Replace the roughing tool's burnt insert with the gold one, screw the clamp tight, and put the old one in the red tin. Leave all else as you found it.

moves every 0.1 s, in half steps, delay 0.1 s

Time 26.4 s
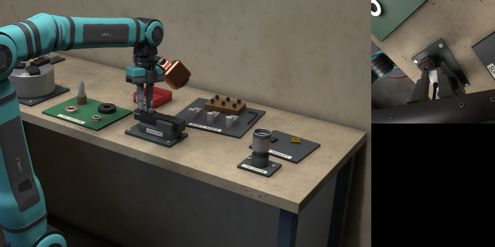C524 R473686686496599484587511548017

R513498502495578494500
R511498501495570494500
R510498499495560494500
R507498499496546495500
R506498500498536494500
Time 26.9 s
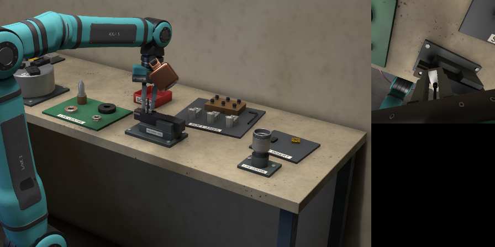C524 R476686687492598484600508499017

hold
R502498499
R499498498500504500500
hold
hold
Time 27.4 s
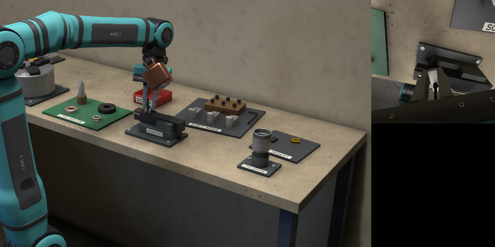C524 R476686687492598484599507489017

hold
R499498498500500500513
hold
hold
hold
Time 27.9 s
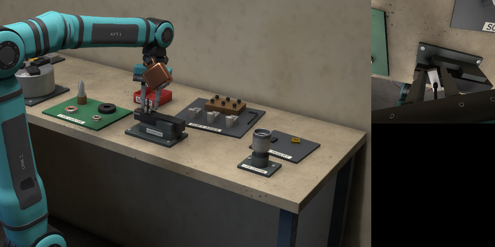C524 R476686687491598484599507489030

R498490501500500500505
R497474503
R494468502503486500500
R491472502507466499500
R486482499510444499500
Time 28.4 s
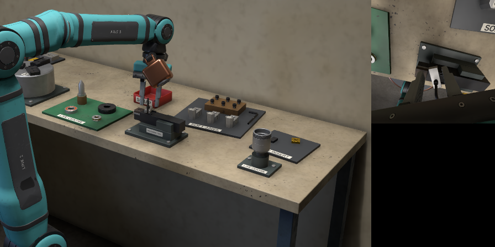C524 R476683687492599485600507495035

R480490499513430499500
R477494498513424499500
R475496498514420501500
R473496500514420501500
R473496500514420501500
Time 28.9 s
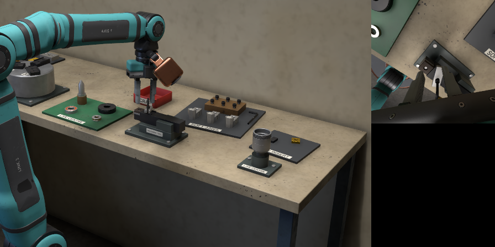C524 R471682687498600492587506549035

R476498500514422501500
R477498498513424499500
R480506499513434499500
R486516496510452499500
R492528494506470500500
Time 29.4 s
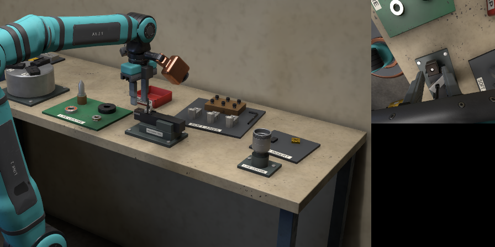C524 R468683687500600499557501582035

R499536493503486500500
R502532496
R502522496
hold
R499502498
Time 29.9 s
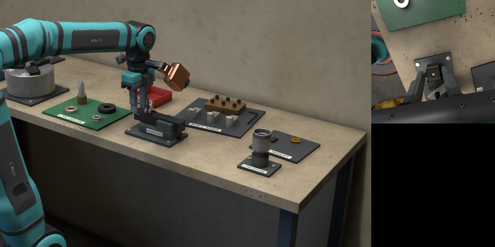C524 R468688686500600500554500584035

hold
hold
R499498498500500500465
hold
hold
hold
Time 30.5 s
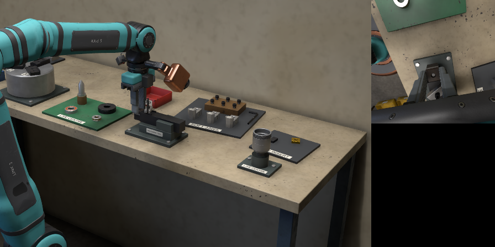C524 R468688686500600500554500584025

R499490498
R497478500
R496458501
R493436504
R492412512
R494386527
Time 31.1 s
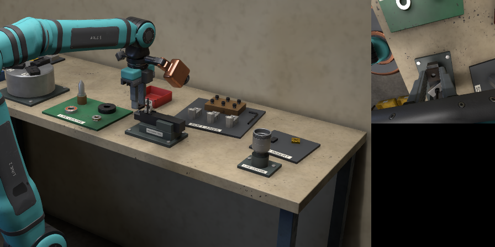C524 R468682687500600500554500584025

R505384557
R516402598
R525434632
R527468656
R525492669
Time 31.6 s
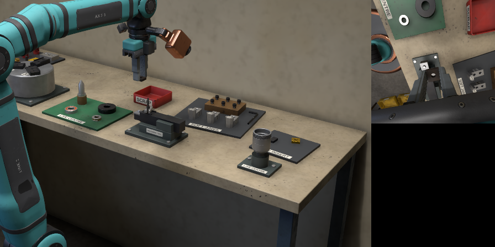C524 R470663705500600499554500584025

R522508672
R521528667502502499500
R520552657
R518578633
R513598600
